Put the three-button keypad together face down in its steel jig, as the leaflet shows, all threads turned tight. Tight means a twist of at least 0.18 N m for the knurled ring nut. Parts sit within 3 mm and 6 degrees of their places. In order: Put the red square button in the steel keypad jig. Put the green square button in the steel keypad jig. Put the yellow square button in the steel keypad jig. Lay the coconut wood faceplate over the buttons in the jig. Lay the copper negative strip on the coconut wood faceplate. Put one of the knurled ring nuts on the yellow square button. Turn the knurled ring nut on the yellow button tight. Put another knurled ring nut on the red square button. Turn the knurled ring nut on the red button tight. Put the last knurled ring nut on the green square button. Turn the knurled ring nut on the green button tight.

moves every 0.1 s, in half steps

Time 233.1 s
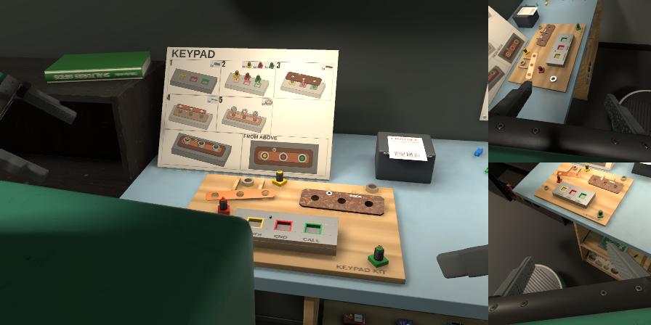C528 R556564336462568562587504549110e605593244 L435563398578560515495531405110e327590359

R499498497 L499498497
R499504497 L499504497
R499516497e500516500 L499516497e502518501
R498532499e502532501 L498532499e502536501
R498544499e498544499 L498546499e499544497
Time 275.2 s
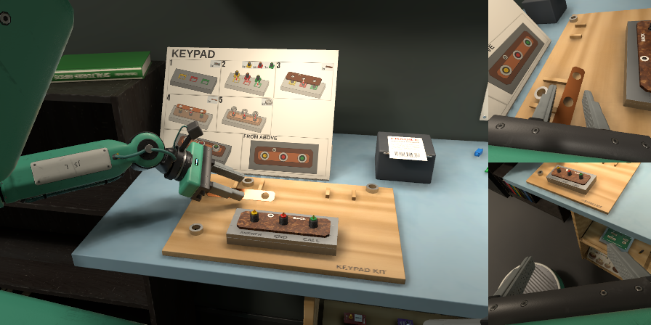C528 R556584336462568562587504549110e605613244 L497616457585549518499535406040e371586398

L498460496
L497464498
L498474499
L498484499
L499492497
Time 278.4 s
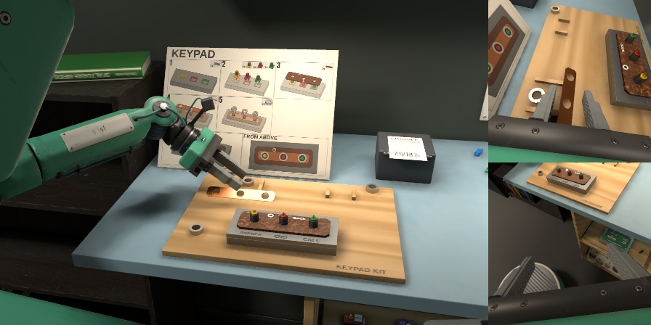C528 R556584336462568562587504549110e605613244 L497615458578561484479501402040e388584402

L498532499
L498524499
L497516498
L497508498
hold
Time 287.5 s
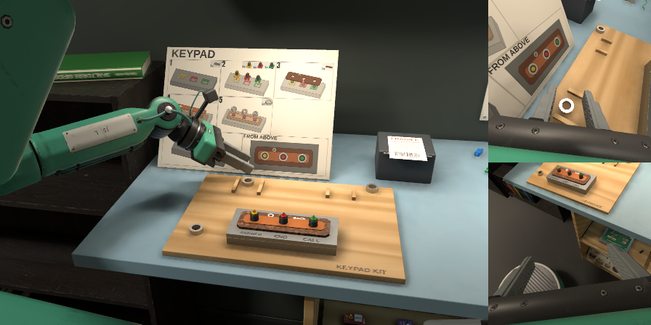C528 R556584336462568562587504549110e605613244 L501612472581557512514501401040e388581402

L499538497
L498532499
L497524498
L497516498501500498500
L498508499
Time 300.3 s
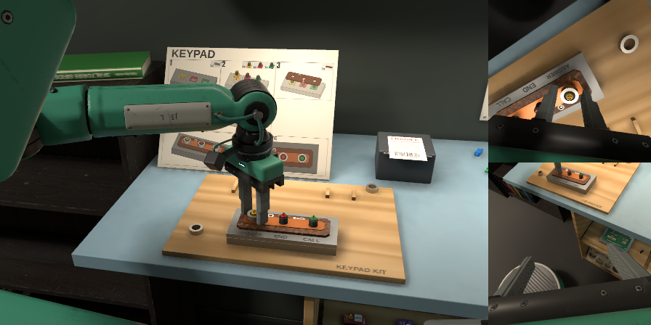C528 R556584336462568562587504549110e605613244 L503615425500600500432500573035e412555402

L498498499501396498500
L498498499501392498500
L497498498500390500500e504488498
L497500498500390500500
L498498499500392500500
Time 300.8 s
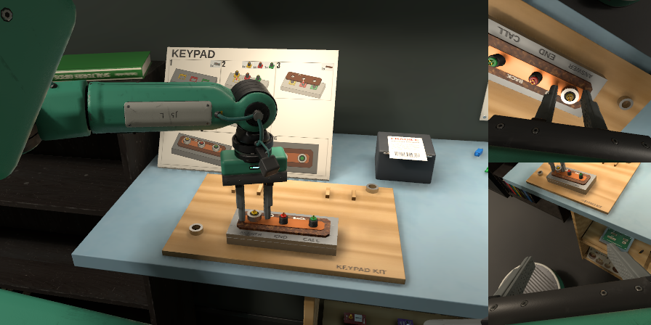C528 R556584336462568562587504549110e605613244 L503615425500600501402501481035e413553402

L498498499498390499500
L498498499501390498500
L497498498501390498500e504486498
L497498498500390500500
L498498499500390500500
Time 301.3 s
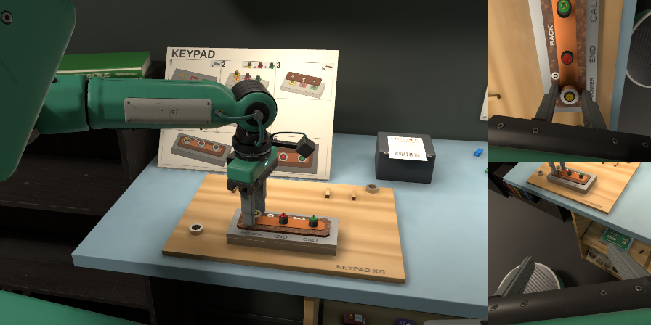C528 R556584336462568562587504549110e605613244 L503615425500600501457501410035e413550401

L498498499500392500500
L497498498501390498500
L497498498501390498500e505482496
L498496499500392500500
L498496499500392500500
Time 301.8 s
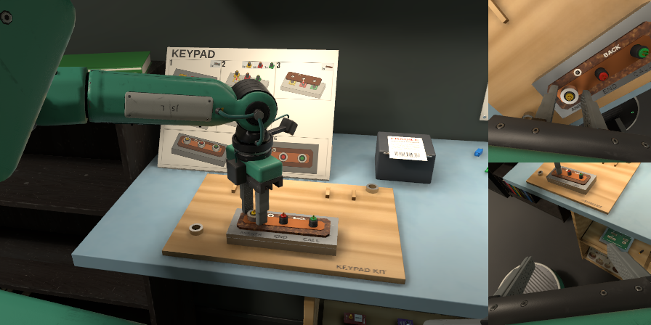C528 R556584336462568562587504549110e605613244 L503614425500600501562500422035e414546400

L498500499500392500500
L497498498501390498500
L497496498501392498500
L497498498500390500500
L498498499498390499500e513482494
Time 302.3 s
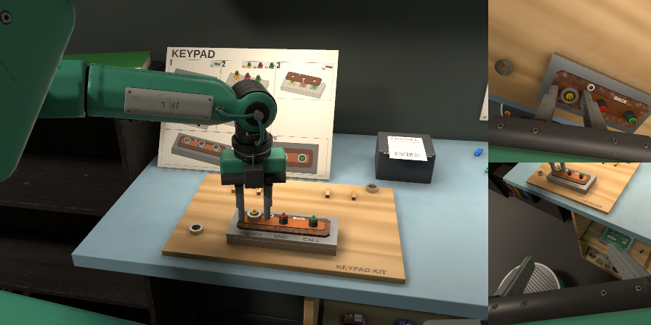C528 R556584336462568562587504549110e605613244 L503615425501600501599499513035e415542399

L498498499500390500500
L498498499500392500500
L498498499500392500500
L496498500500392500500
L497498498500392500500
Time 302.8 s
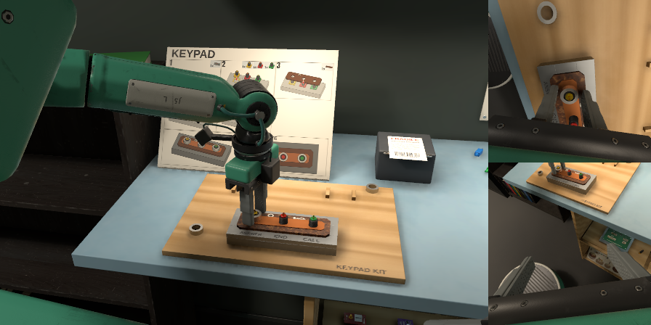C528 R556584336462568562587504549110e605613244 L503615425501600501541499591035e417536397

L498498499500398500500
L498498499500436500500
L497498498500478500500
L497498498
L498498499501500498465
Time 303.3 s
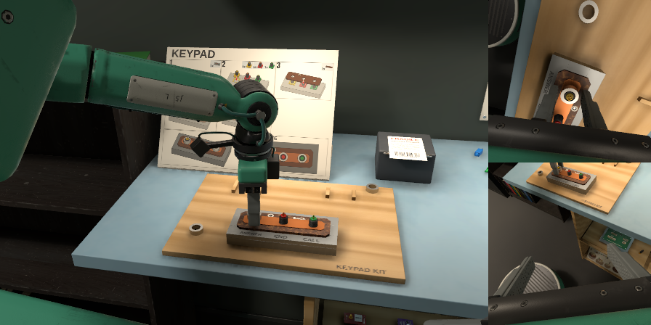C528 R556584336462568562587504549110e605613244 L503615425500600501503499600035e418534396

L498498499
hold
hold
L497496498500508500500
L497498498500546500500
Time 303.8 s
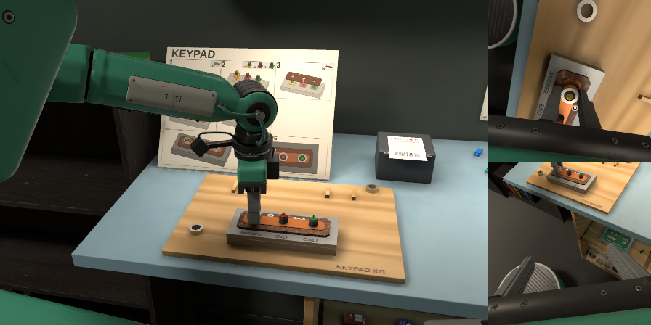C528 R556584336462568562587505549110e605613244 L503615425501600501510499600025e418534396

L497498498500588500500
L497498498500606500500e498522508
L498498499500610500500
L498498499500612500500
L498498499500612500500
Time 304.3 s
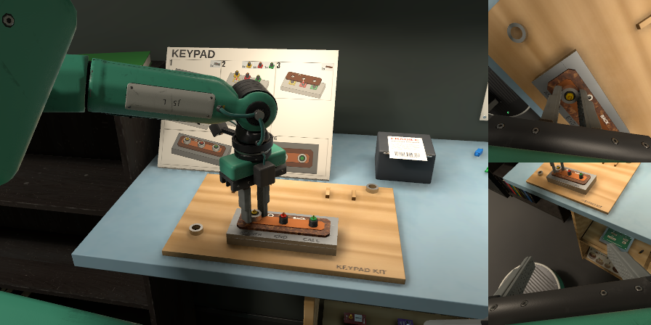C528 R556584336462568562587504549110e605613244 L503615425501600500589499545024e416539398

L497498501501610498500
L497498501501610498500
L498498499503610499500
L498498499503612499500e502512504
L498498499500610500500
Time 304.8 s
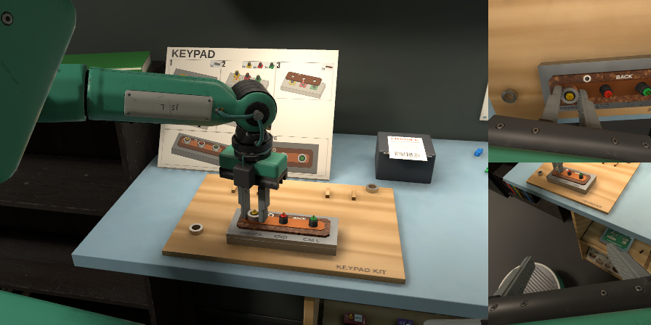C528 R556584336462568562587504549110e605613244 L503615425501600501584500446024e414544400

L498498499500610500500
L498500499500612500500
L498500499501612498500
L498498499501610498500
L498498499500610500500
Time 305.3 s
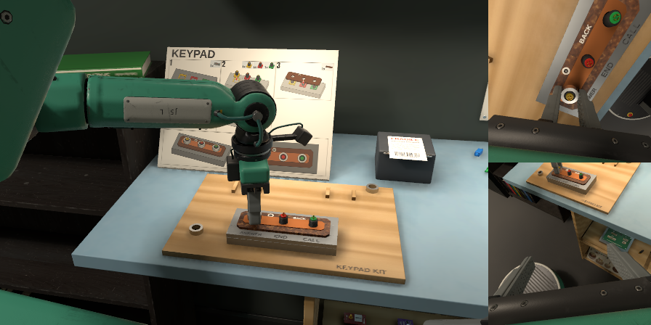C528 R556584336462568562587504549110e605613244 L503615425501600501496501400024e413549401

L498498499500610500500e503512502
L498498499500610500500
L499498497500610500500
L499498497498610499500
L498498499498612499500
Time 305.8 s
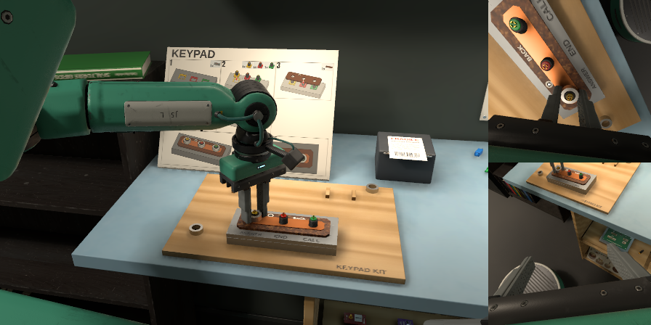C528 R556584336462568562587504549110e605613244 L503615425501600500412501452024e413552402

L498498499500612500500
L499498497500610500500e503504499
L499498497500612500500
L499498497500612500500
L498498496500612500500
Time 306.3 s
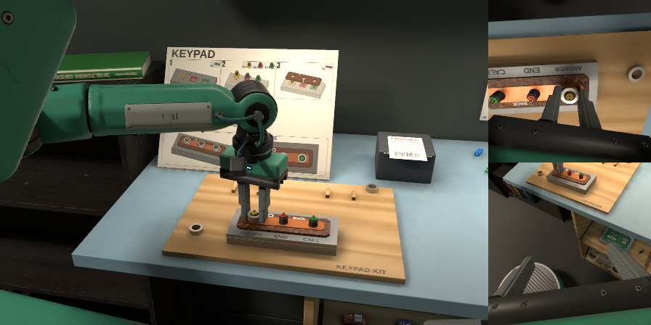C528 R556584336462568562587504549110e605613244 L503615426500600501415500552024e413554402

L497498498498612499500
L497498498498604499500
L497498498500566500500
hold
hold
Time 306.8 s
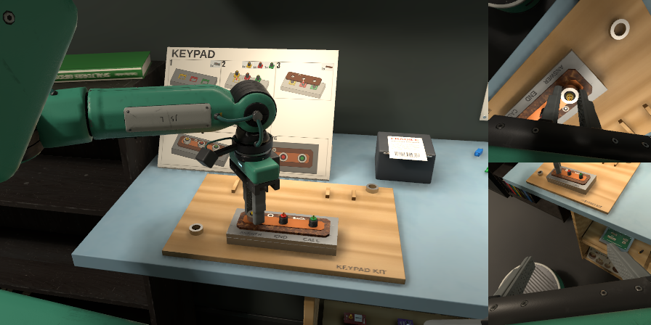C528 R556584336462568562587504549110e605613244 L503615425501600501459500591025e412557402

hold
L497498498500500500510
hold
L498498499
hold
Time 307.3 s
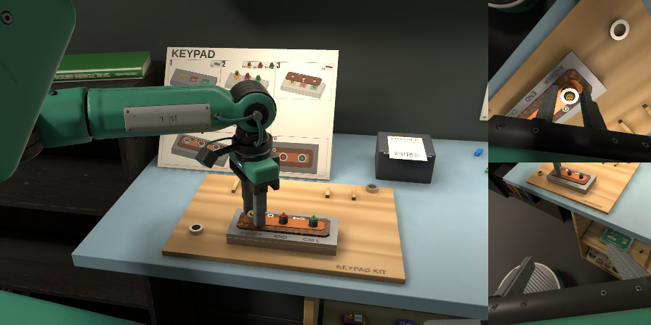C528 R556584336462568562587504549110e605613244 L503615425501600501459500591035e412557402

L498498499500476500500
L497498498500432500500
L497498498500400500500e505492499
L498498499500390500500
L498496499501390498500
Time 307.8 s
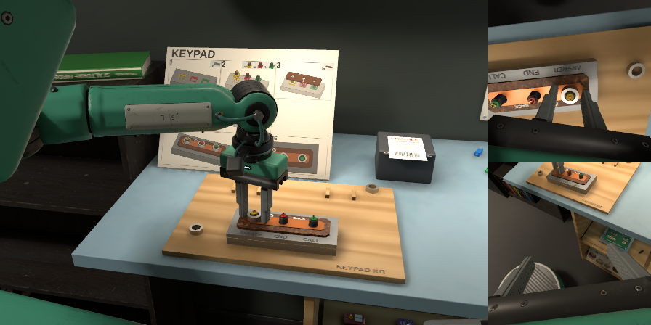C528 R556584336462568562587504549110e605613244 L503615425500600501408500538035e413555402

L497498498501390498500
L497498498498390499500e504488498
L498498499498390499500
L498496499500388500500
L498498499500388500500
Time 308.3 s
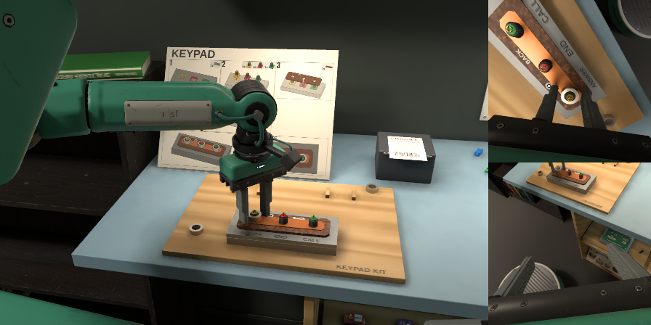C528 R556584336462568562587505549110e605613244 L503615425501600500420501440035e413552402

L498498499500390500500
L497498498500390500500
L497498498501390498500
L498498499501390498500e507484497
L498498499500388500500
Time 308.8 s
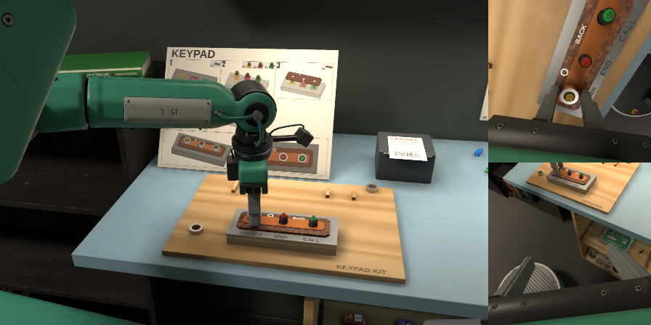C528 R556584336462568562587504549110e605613244 L503615425501600501511500401035e413549401

L498496499500388500500
L497498498500390500500
L497498498500388500500
L498498499500390500500
L498498499500390500500e509480493
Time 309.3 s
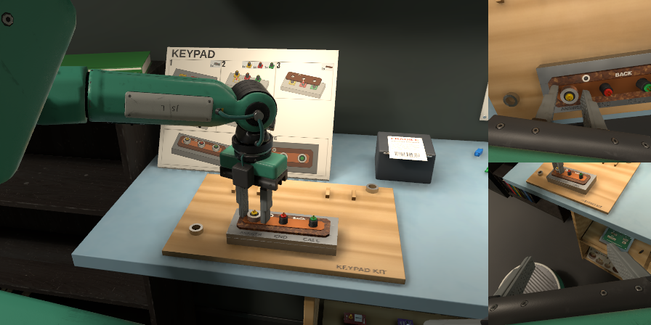C528 R556584336462568562587504549110e605613244 L503615425501600500591499459035e414545400

L498498499500388500500
L497496498500390500500
L497498498500390500500
L498496499500390500500
L498498499500390500500
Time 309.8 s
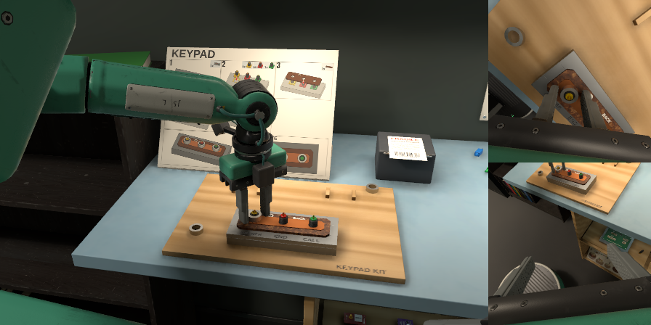C528 R556584336462568562587504549110e605613244 L503615425501600500582499558035e416540399

L498498499500390500500
L497498498500390500500
L497498498500388500500
L497498498500412500500e512480491
L498496499500460500500
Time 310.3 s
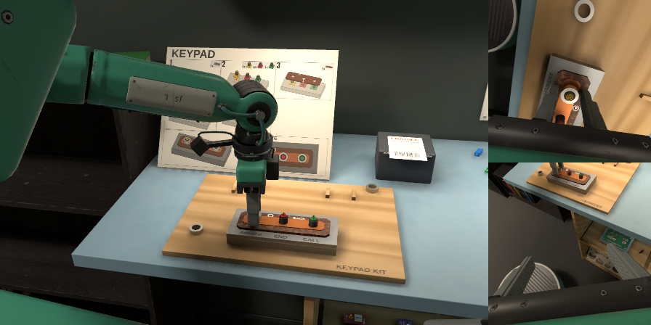C528 R556584336462568562587504549110e605613244 L503615425501600501505499600035e418534396

L498496499500490500500
hold
L496498500500500500465
hold
L498498499
hold
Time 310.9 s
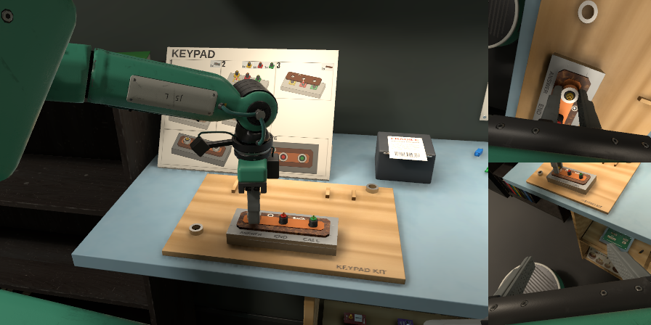C528 R556584336462568562587504549110e605613244 L503615425500600500504500600024e418534396

L498498499501526498500
L497498498501570498500
L497498498500600500500
L498500499500608500500
L498500499500610500500
